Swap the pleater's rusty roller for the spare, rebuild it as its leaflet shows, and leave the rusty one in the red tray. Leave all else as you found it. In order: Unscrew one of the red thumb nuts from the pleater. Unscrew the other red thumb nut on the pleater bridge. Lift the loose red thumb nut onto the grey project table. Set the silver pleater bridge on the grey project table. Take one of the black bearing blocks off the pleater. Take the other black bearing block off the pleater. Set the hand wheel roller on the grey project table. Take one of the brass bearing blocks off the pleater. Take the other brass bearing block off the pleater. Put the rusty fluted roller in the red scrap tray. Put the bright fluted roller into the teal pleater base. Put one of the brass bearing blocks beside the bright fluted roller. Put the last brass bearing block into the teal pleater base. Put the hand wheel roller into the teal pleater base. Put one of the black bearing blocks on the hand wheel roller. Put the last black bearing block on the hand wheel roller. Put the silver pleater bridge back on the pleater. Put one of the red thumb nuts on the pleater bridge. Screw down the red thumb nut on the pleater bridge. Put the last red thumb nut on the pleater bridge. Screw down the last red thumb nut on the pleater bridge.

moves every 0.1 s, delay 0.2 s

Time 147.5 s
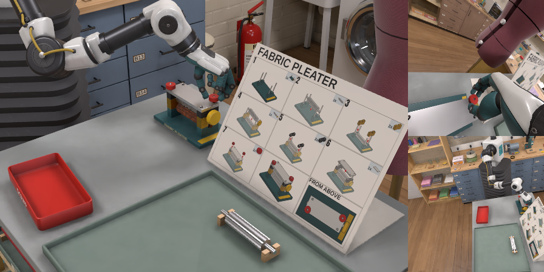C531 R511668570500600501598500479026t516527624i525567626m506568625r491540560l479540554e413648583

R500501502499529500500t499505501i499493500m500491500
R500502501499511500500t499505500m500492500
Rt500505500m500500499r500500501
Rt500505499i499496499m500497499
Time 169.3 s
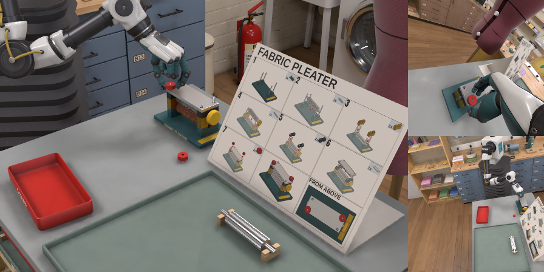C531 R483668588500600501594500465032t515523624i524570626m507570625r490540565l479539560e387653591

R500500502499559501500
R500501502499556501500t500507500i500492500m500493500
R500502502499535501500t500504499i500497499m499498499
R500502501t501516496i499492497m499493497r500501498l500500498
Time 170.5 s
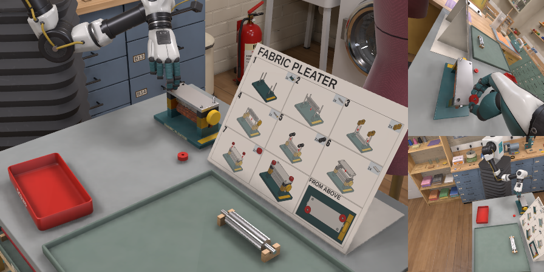C531 R484670589499600500535501406016t516532623i523562624m506564624r490540563l479539557e402655620

R499498499500442499500t501526489i499488496m499487495r500500497l501501498
R499498500500445499500m499488495r500500497l500500498
R500498500500448499500
R500498500500449500500t499526490r500501497l500500498
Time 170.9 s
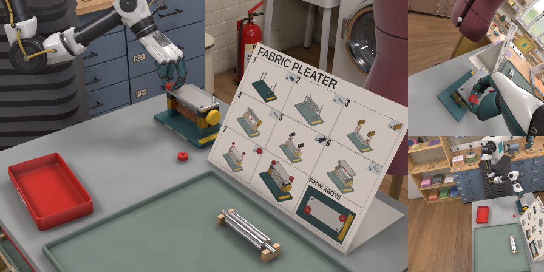C531 R483670589500600500592500462016t518532623i524562624m505563624r491540560l479540554e388655597

R500497500500449500500t498526490
R500497500501450500500l500501498
R500497500501451500500r499501499
R501497500501451500500
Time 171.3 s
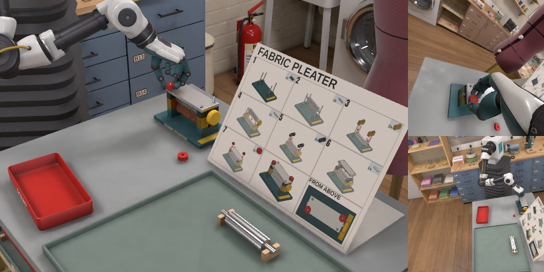C531 R483670589500600499594501535016t518532623i524562624m505563624r491541557l479540552e385640567

R501497500501452500500
R501497500500452500500t498525490r500502499l500501499
R501497500500450500500
R502497500501445500500
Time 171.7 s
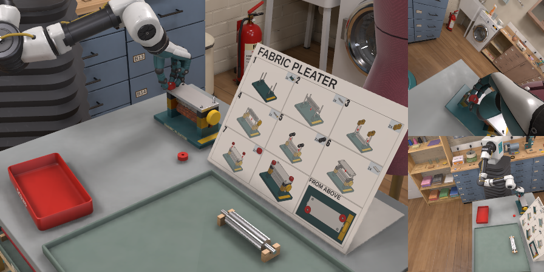C531 R483670588500600499555501583016t517532623i524562624m505563625r490542556l479541551e392633561

R502497501501448500500
R501496501501468500500
Rt498517494i498492497m501492496
Rt499504499i500498499m500498499
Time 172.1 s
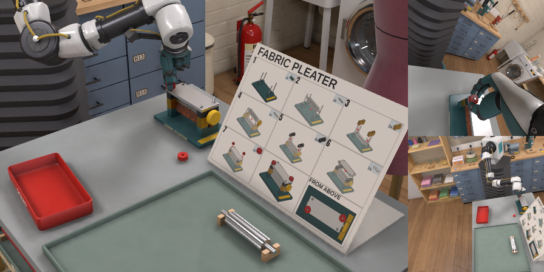C531 R483669588500600500486500599016t517532623i524562624m505563625r490543556l478542550e412635573

R500497501499508500500t500499500i500501500m500501500
R500496501499530500500t500497500i500503500m499503500
R500495501499549500500t500494500i500506500m500505500r500499501l500500501
R499496501500553500500t499493500i499506500m500505500r500498504l501498503
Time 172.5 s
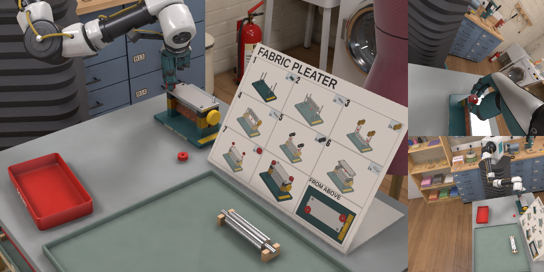C531 R484669588500600499502501600021t517530624i524565625m505565625r490543556l478542550e409635571

R498497501501550499500i500505500m501503500l500499504
R498498502501548499500t499498501i500501501r500498506l501498504
R499498502500549500500r500500504l500499505
R500499502500549500500t499500500r500500502
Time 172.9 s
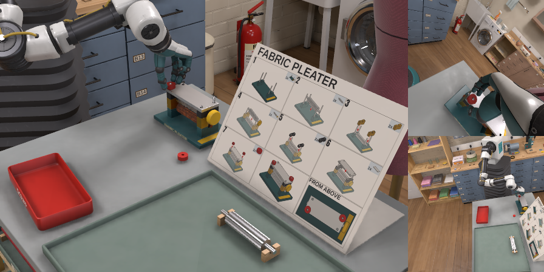C531 R483668588500600499563501578033t516523624i524571625m506570625r490541559l478540554e394632561

R501499502500550499500t499500500r500500502
R501499502499550499500r500499503l501500502
R500499501499551500500r500500502
R500500501499552501500r500500502
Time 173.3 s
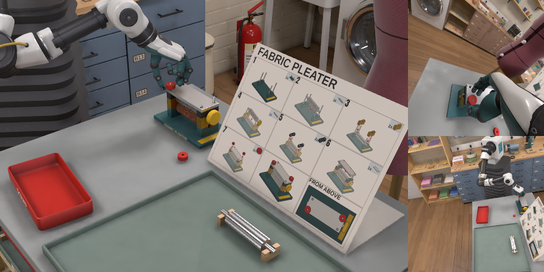C531 R483668588500600501599500517032t515523624i524570626m506570625r490541563l478539558e384641568

R500500501499553501500
R500500502499555501500
R500500502499557501500
R500500502499560501500
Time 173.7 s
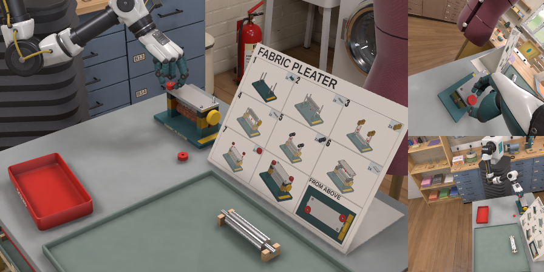C531 R483668588501600501583500444032t515523625i524570626m506570625r490540566l479539560e390655600

R500501502499552501500t500510500i500490500m500492501
R500502502499529501500t500506499i499497499m500499500
R500502502t500502500i500497500m500498500
R499500501500501501500i500495500m500495500
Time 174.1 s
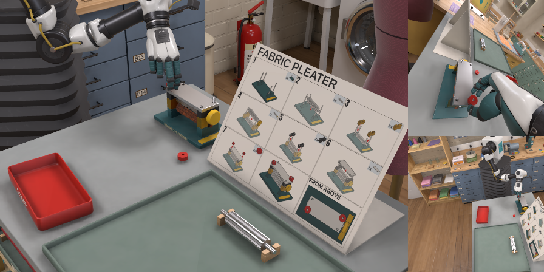C531 R484669589501600500519500402022t515528625i524564626m506566625r490540566l479539560e406654621

Ri500496500m500496500
Ri500495500m500495500
R499499502t500508498i499496498m500497498
Rt501518495i499491497m500493497r500500497l500500498
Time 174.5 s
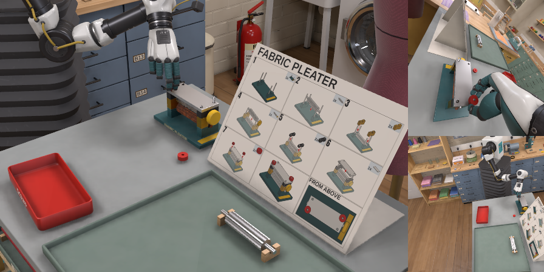C531 R484669588500600500518500402020t515528624i524561626m506563626r490540566l479539560e406653621

R499499502500498500500t502524492i498488496m500489495
R499498501500480500500r500500497l501500497
R498498501500456500500m499488495r500500497
R498498500500444500500t502522492i498488496l501501497
R498498500500442499500t502526491i497486495m499487495r500500497
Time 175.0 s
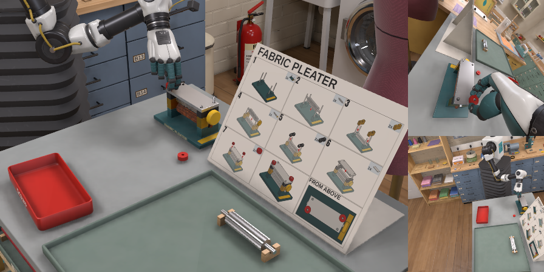C531 R484670589500600500547500412016t516530624i524560625m507563625r490540562l479539557e400655618

R498498500500444499500t501527489m500487494r500500497l500500498
R499498500500448500500l500500498
R499498500500449500500r500501497l500500498
R499498500500450500500t500526490l500501498
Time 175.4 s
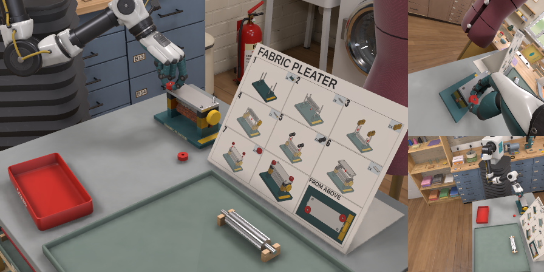C531 R484670589500600499597500475016t517530624i524560626m507562625r491540559l479540554e387653592

R499498500501450500500
R500498499501451500500r499501499l500501499
R500498499501452500500
R500498499500452500500
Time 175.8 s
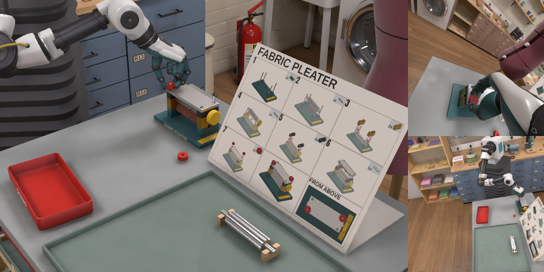C531 R483669589500600499588500547016t516531624i524561626m507562625r490541557l479541552e386637564

R501497499500452500500r500502499l500501499
R501497499500451501500
R501498499500447501500
R501498499500444500500
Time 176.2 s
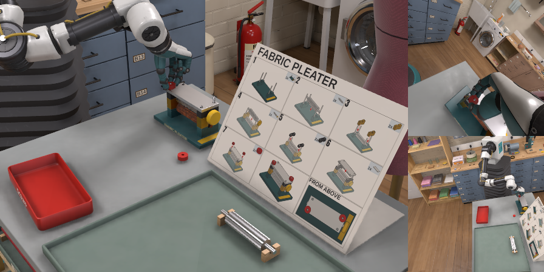C531 R483669589500600499545500590016t516531624i524561626m507563625r490543556l478542551e395633562

R501497500501462500500
R501497500500485501500t500521493i498488496m499489496
Rt500508498i499495499m499496499
R501497500499503500500t500499500i500501500m500501500
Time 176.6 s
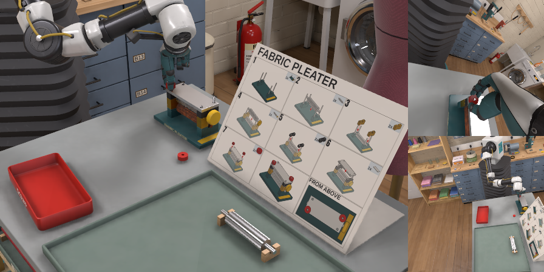C531 R483669588501600501483499599016t516531624i524561626m507562625r490543556l478542551e413635574

R501497500499523500500t500497500i500503500m500503500
R500496500499546500500t500496499i500504499m501504499
R499496500500554500500t499493500i499509499m500507499r500499502l500499501
R498496500501552500500t499495500i499508499m500505500r500498506l501498505
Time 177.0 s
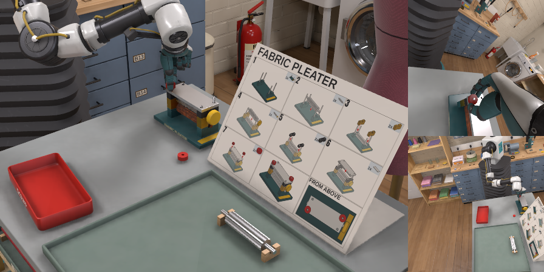C531 R484669588500600499504501600022t517528624i525564626m507565626r490543556l478542551e411635572

R499497501501549500500t499498501i499505500r500498504l500498504
R500497502500549500500i500500501m499500500r500498506l501499506
R500498503500549499500i500498500r500499505
R500499503500550499500l501500504
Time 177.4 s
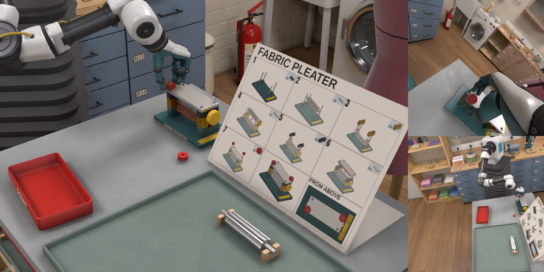C531 R483668588499600500572501570034t516523624i523572625m507571625r490541560l478540555e392632560

R501499501500551500500r500500502l500500502
R501499500499551500500r500500501
R501499501499551500500
R500499502499552500500
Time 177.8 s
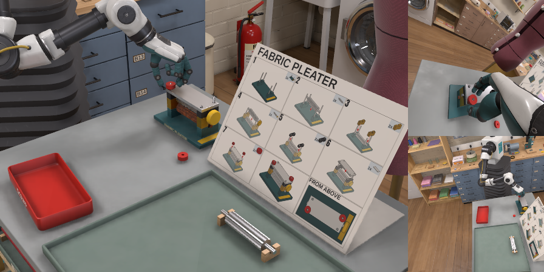C531 R483668588500600501600500495032t515523625i523570625m506571625r490540565l479539559e385649581

R500499502499554501500
R500499502499555501500
R501500501499557501500
R501501501499557501500t500506499i500496500m500496500
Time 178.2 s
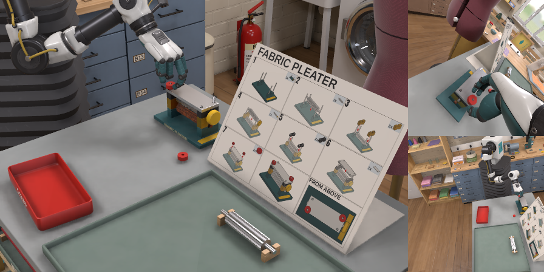C531 R483668589501600501574500433032t515523625i523570625m506571625r490540566l479539559e392656606

R500501502499539501500i500489500m500489500
R500501502t500505500
R499501501t500503500i500495500m500495500
R498500501500501500500m500499499
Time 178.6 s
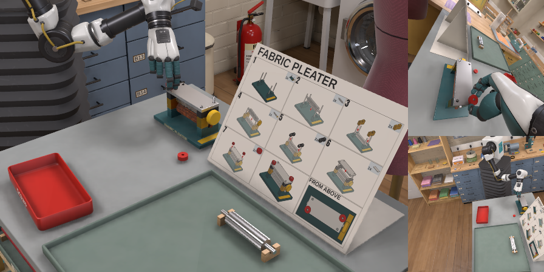C531 R484669589500600500519500402021t515528624i524563625m506564625r490540566l479539559e405654621

Rt501514496i499495498m500495497r500500498l500500498
Rt502524491i498490496m500490495r500500497
R499499502500497501500t502525491i498488496m499488495l501500497
R499499501500477500500t501523492i498488496m499487495r500500497
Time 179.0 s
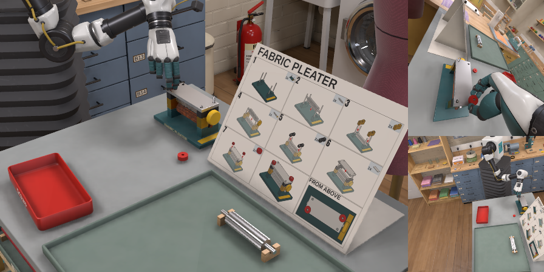C531 R484669589500600500518500402017t516530624i524561625m506563625r490540564l478539558e406653621

R498499501500455500500t501520493m499488496r500500497l501501498
R498499500500444500500t500518494i499491497m500490497l500500498
R498499500500442500500t500519493i499490496m500490496r500500497l500500498
R498499500500444500500t499519494i498490497l500500498
